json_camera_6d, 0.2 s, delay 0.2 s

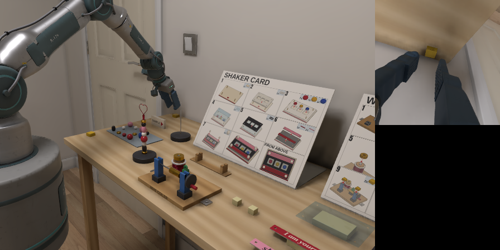R -82 -97 1466, 27 69 67, -75 -28 60, 35. Base. Camera 1245, 2 -95 -32
{"arm": {"position": [-0.082, -0.097, 1.466], "rotation": [-0.604, 0.663, -0.443, -0.749, -0.282, 0.599], "gripper": 0.035}, "base": [0.000, 0.000, 0.000]}

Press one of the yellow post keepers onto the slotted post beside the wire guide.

{"arm": {"position": [-0.076, -0.085, 1.474], "rotation": [-0.597, 0.672, -0.437, -0.751, -0.279, 0.598], "gripper": 0.035}, "base": [0.000, 0.000, 0.000]}
